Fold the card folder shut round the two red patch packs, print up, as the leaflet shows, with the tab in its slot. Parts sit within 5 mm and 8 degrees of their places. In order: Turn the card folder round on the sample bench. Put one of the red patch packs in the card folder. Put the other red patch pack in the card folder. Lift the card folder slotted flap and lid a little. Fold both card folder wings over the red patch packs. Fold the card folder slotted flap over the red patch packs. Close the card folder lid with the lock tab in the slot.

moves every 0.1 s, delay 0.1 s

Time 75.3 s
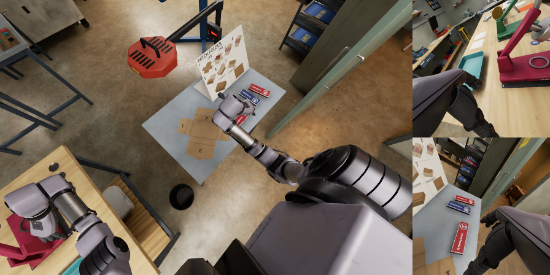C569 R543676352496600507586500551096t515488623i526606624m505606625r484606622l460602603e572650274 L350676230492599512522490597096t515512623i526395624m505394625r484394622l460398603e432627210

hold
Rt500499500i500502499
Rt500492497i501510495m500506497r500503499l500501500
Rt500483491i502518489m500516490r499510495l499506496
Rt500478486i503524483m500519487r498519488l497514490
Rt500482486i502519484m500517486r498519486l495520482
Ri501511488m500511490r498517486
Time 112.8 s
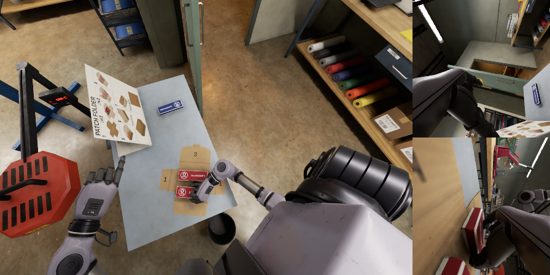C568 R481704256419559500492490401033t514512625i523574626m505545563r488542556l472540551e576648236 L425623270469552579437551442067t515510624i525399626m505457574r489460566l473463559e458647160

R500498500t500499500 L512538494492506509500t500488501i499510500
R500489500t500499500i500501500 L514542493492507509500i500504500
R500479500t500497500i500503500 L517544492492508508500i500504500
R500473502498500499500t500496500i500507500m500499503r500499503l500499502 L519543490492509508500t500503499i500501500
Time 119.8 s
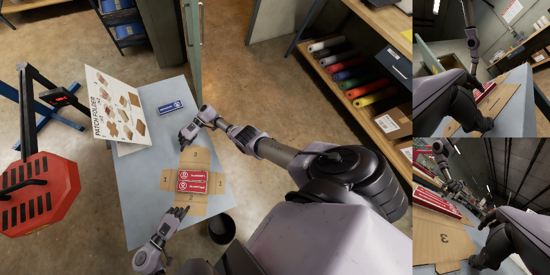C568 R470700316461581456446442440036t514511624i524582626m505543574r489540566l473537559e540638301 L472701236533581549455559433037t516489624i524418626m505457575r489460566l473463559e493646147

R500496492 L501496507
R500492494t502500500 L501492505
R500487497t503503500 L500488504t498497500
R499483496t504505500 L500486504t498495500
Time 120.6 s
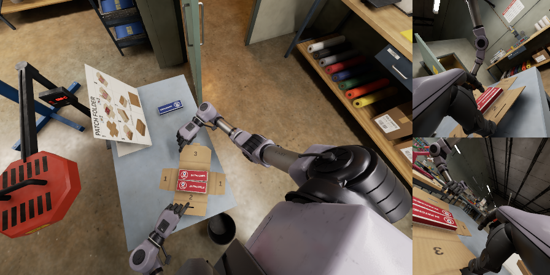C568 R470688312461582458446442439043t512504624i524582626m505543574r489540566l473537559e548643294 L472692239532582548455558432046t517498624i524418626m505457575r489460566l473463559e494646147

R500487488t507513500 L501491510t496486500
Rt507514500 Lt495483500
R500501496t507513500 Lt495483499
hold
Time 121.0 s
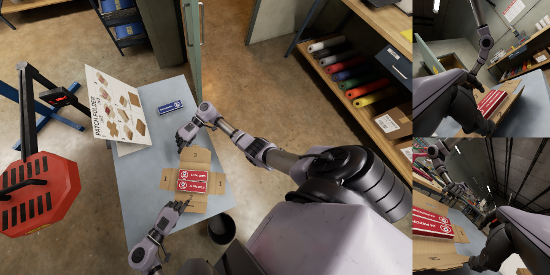C568 R470685310461582457446442439036t515511624i524582626m505543574r489540566l473537559e551644292 L472689242532582548455558432038t514490624i524418626m505456575r489460566l473463559e494647148

Lt498488499
R500505500 L500503499
R500509505 L500505494t500495500
R500511510t503504501 L500506489t500499500
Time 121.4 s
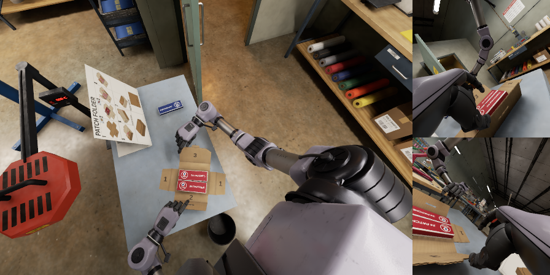C568 R470687312461581457446442439032t517516624i524582626m505543574r489540566l473537559e550644293 L472690240532581549455558432028t512480623i524418626m505457575r489460566l473463559e494646147

R501511513 L500506485t501501500
R502502512t500499501 L500498487t502505501
R504487507500501501500t497494500 L499485493500501500500t502508501
R511481494501504502500t496494500 L495474502501504500500t502508501
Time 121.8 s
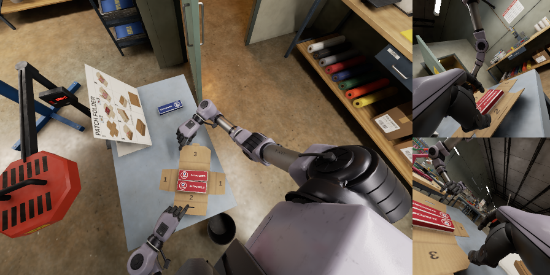C568 R470686315460581456446441440031t518516625i524582626m505543574r489540566l473537559e548642297 L472688236532581549455559433032t514484624i524418626m505457575r489460566l473463559e493645142

R521486477502508503500t497495500 L487469511501508500500
R529494462501511504500 L477475522500510501500
R534499453500513506500 L469488532499511501500
R537500450498514506500 L464500538498512501500
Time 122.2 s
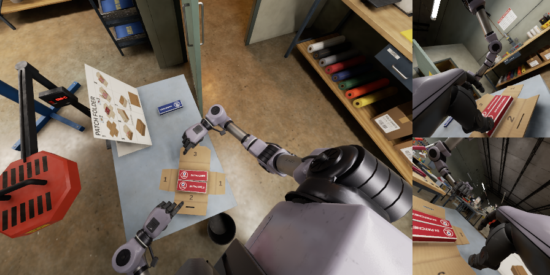C568 R482682300449579466440439448036t515511625i524582626m505543574r489540566l473537559e571648281 L462679246539581543445558440037t515489624i524418626m505456575r489460566l473463559e481649153

R539499449497515506500 L463505539498512501500
R540497450497517505500 L464506541499511501500
R541494452497518504500 L467506541499511501500
R545494454496520501500 L469506542499512500500
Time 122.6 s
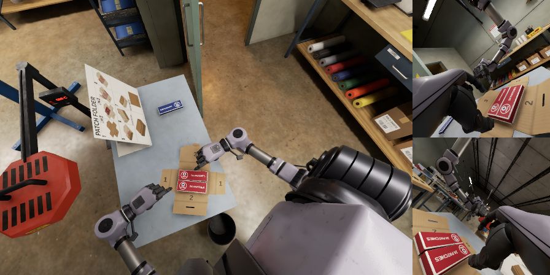C568 R499680280438575477433434466036t515511625i524582626m505543574r489540566l473537559e598643256 L447682262545582535435557450037t515489624i524418626m505456575r489460566l473463559e463650178

R547495460496522499500 L474507539500511500500
R548504466497523495500 L480511535500510499500
R545518475498520493500 L488516527500508499500
R534529485499514493500 L494520518500505500500
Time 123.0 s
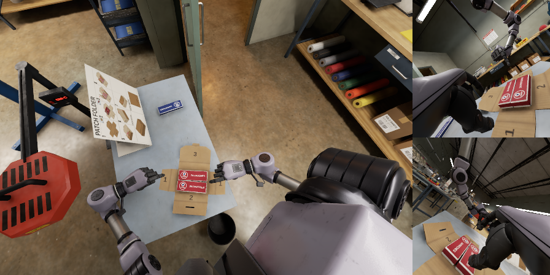C568 R516683269438578491423437488036t515511625i524582626m505543574r489540566l473537559e617626233 L441686275551581529431559459037t515489624i524418626m505456575r489460566l473463559e449642200

R520532492500508495500 L498523510
R508525496500503497500 L500519504500500501500
R503513499 L500510501
hold
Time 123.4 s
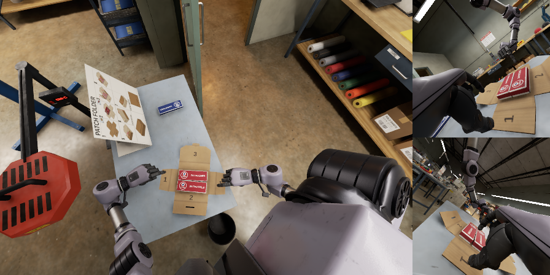C568 R521693267441581496419441494036t515511625i524582626m505543574r489540566l473537559e615625228 L440693277552581529430559461037t515489624i524418626m505456575r489460566l473463559e445638206

hold
hold
hold
R498510500 L503511499
R496520500 L505521499
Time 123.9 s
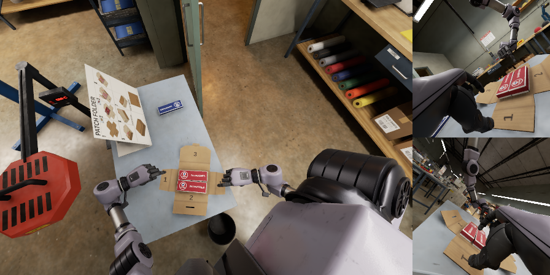C568 R521694267442581495419441494036t515511625i524582626m505543574r489540566l473537559e615626229 L441694277551581529429559460037t515489624i524418626m505456575r489460566l473463559e445638206

R494520500 L506520499
R494514501 L505513500
R493507501 L507507500
R492502501 L509502499
